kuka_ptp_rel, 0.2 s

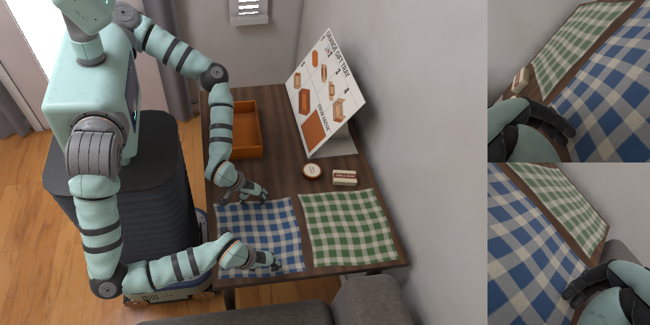R joints -7 36 -4 109 44 -66 32, 391 -363 22, 1 0 -100, 100 0 1, 45, tips 12 11 104, 18 69 105, 3 69 105. L joints 75 -5 -102 72 59 -88 139, 392 -140 23, 1 0 -100, -100 0 -1, 46, tips 13 -10 104, 18 -69 105, 4 -69 105. Torso joints 297. Base. Camera 297 -761 1063, 6 60 -79, 99 -12 -1

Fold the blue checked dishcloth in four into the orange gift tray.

R: PTP_REL {A1 0.06, A2 -0.14, A3 -0.14, A4 -0.46, A5 -0.27, A6 0.51, A7 -0.28}
R: GRIP(45.3)
L: PTP_REL {A1 -1.38, A2 -0.04, A3 0.90, A4 -0.71, A5 -1.28, A6 -0.23, A7 -0.95}
